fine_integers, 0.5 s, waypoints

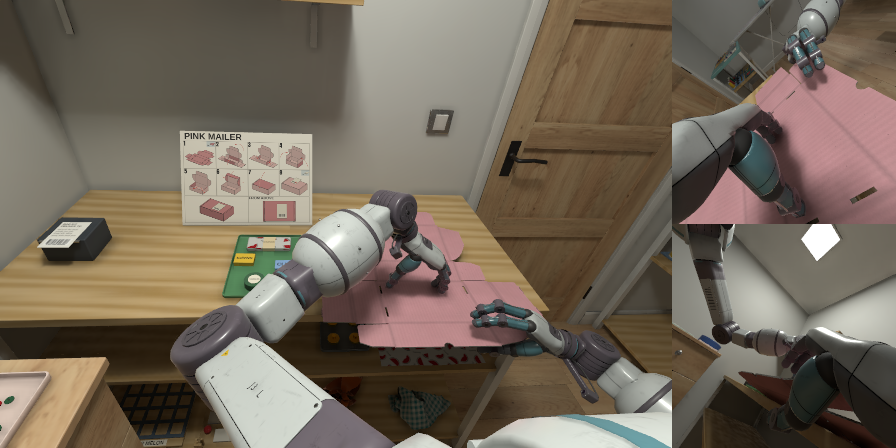R 554 -68 29, 24 90 -37, 9 36 93, 76, tips 22 10 153, 30 106 155, 6 106 155. L 711 53 33, 11 9 -99, 2 100 9, 113, tips 22 6 154, 30 -133 150, 6 -122 155. Base. Camera 89 338 649, 82 -9 -56, -7 -100 6
55378,-6759,2896,3199,24675,16711,7624,2153,960,15260,2969,10615,15460,577,10633,15456,71106,5304,3269,369,30292,1386,11323,2162,589,15363,3036,-13335,15005,579,-12213,15463,0,0,0

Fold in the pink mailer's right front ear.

55012,-6819,3491,3199,24683,16710,7846,2148,833,15329,2970,10715,15460,550,10648,15458,70759,5233,1698,370,30294,1392,10808,2184,588,15368,3006,-12159,15563,586,-12239,15462,-13,4,-1
